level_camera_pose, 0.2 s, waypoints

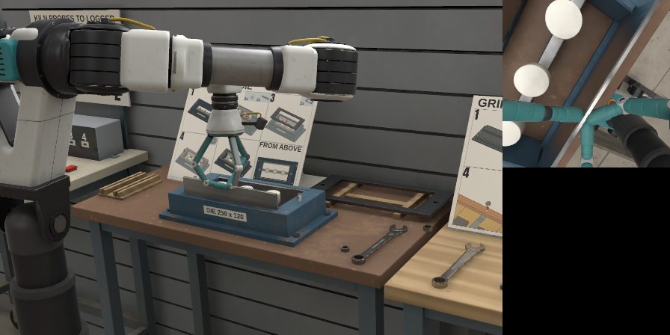R -91 544 1499, -5 99 -15, -55 -15 -82, 2, tips 0 -10 167, 3 4 167, -5 4 166. Base. Camera 1467, -2 30 95, 100 6 0
R477636625495599485445485418002t500500500i500500500m500500500 B500500500

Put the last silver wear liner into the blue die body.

R477639625497599485445486418000t500512493i488492491m512492492
